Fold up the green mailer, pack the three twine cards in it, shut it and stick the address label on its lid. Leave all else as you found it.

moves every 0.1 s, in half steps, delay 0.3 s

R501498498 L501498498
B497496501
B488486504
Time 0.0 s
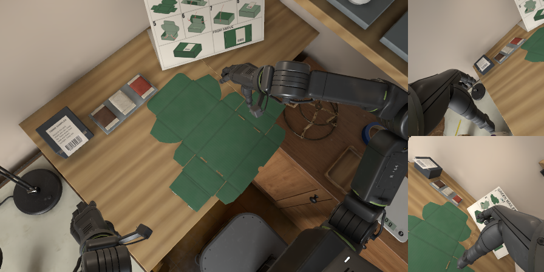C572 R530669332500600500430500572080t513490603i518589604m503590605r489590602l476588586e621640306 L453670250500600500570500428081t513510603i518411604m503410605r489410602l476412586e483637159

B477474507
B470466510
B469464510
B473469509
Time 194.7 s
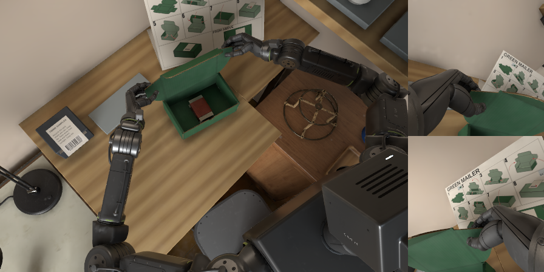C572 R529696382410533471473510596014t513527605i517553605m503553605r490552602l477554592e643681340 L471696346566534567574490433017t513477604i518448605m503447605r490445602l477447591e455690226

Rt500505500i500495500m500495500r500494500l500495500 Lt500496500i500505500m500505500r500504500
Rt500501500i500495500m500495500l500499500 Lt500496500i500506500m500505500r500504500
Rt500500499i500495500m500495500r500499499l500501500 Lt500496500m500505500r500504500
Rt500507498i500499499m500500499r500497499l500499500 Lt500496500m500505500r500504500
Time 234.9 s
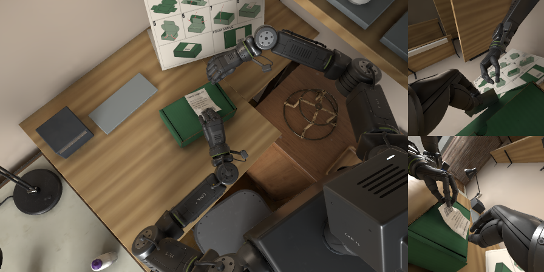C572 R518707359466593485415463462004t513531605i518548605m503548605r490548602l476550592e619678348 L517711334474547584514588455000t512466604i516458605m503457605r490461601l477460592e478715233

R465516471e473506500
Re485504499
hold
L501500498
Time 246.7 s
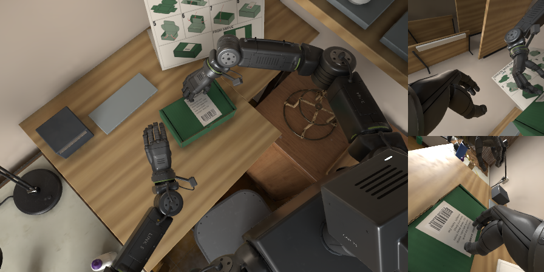C572 R509712351501600505413503451036t513515605i518564606m503564605r490564602l477565592e599669351 L480695312483547586510588454030t512482604i517439605m503440605r489439602l476437592e455684197

R629442530476510537500
R631452529475510536500
R626460526477510536500
R590476517483506525500
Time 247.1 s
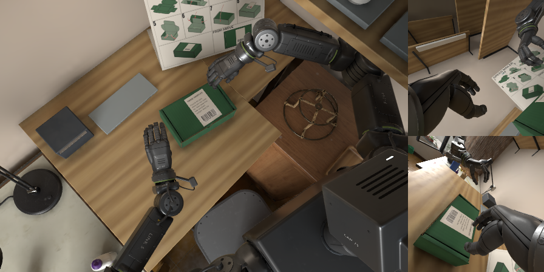C572 R530698356482598494412481456036t513515605i518564606m503564605r490564602l477565592e628667350 L480695312483547587509588454030t512482604i517439605m503440605r489439602l476437592e455684197

R548488507
hold
hold
hold
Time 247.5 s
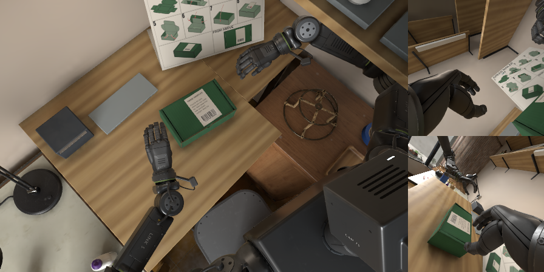C572 R546693359466593486415463462036t513515605i518564606m503564605r490564602l477565592e644668344 L480695312482547586509588454030t512482604i517439605m503440605r489439602l476437592e455684198

R501498498
hold
hold
hold
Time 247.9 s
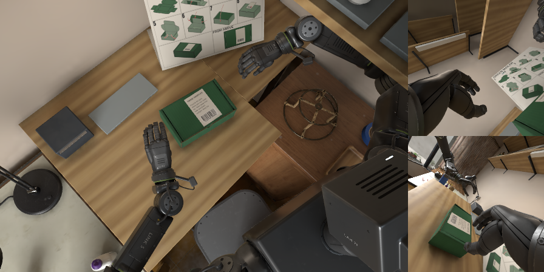C572 R546693360466593485415462463036t513515605i518564606m503564605r490564602l477565592e645668343 L480695312482547586510588454030t512482604i517439605m503440605r489439602l476437592e455684198

hold
hold
hold
hold
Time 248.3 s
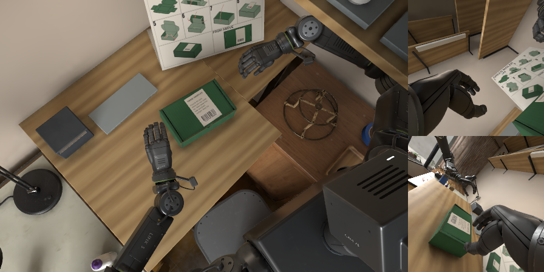C572 R547693360466593485415462463036t513515605i518564606m503564605r490564602l477565592e645668343 L480695312482547586509588454030t512482604i517439605m503440605r489439602l476437592e455684198

hold
hold
hold
hold
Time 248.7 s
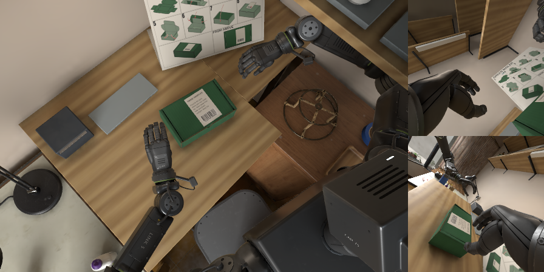C572 R547693360466593485415462463036t513515605i518564606m503564605r490564602l477565592e645668343 L480695312482547586509588454030t512482604i517439605m503440605r489439602l476437592e455684198

done
